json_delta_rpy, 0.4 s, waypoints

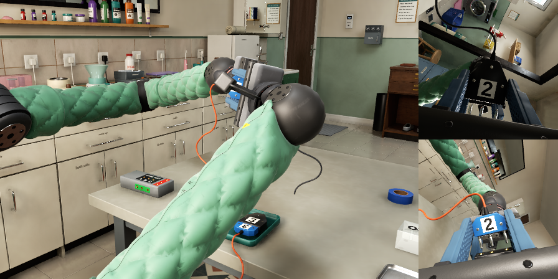R 634 377 283, -74 67 6, 18 11 98, 44. L 680 417 269, 76 -65 -7, 18 11 98, 52. Camera 941 -304 378, -45 85 -26, 88 47 1

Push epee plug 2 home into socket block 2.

{"right": {"position": {"x": 0.3, "y": -0.8, "z": 0.1}, "rotation": {"roll": 0.0, "pitch": 0.0, "yaw": -0.1}, "grip": 0.31}, "left": {"position": {"x": -0.4, "y": -0.5, "z": 0.3}, "rotation": {"roll": 0.2, "pitch": 0.0, "yaw": 0.1}, "grip": 0.38}}
